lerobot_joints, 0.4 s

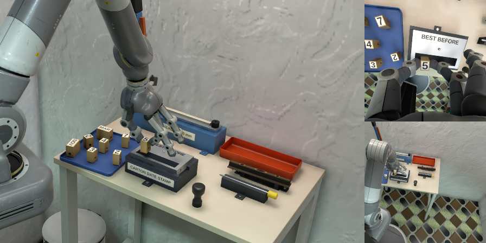R joints -4 27 14 120 -31 27 94, 559 130 121, 21 1 -98, 42 -90 8, 16, tips 0 -21 176, 30 95 176, 0 18 177, -30 95 176. Torso joints 864. Base. Camera -291 -956 903, 59 66 -46, 76 -64 7
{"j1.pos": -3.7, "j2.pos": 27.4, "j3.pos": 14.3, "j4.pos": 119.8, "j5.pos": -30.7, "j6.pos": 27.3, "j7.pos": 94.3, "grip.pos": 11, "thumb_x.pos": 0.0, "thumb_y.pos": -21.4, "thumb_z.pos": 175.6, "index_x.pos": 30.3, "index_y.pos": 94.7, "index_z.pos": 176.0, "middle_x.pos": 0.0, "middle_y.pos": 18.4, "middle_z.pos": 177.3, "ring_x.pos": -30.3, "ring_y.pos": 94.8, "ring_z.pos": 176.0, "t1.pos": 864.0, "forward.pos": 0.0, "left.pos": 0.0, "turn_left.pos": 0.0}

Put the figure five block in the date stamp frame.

{"j1.pos": -6.8, "j2.pos": 27.9, "j3.pos": 11.1, "j4.pos": 118.9, "j5.pos": -31.4, "j6.pos": 27.7, "j7.pos": 101.0, "grip.pos": 1, "thumb_x.pos": 0.0, "thumb_y.pos": -14.6, "thumb_z.pos": 173.5, "index_x.pos": 30.3, "index_y.pos": 94.3, "index_z.pos": 176.2, "middle_x.pos": 0.0, "middle_y.pos": 7.9, "middle_z.pos": 173.4, "ring_x.pos": -30.3, "ring_y.pos": 94.4, "ring_z.pos": 176.2, "t1.pos": 864.4, "forward.pos": 0.0, "left.pos": 0.0, "turn_left.pos": 0.0}
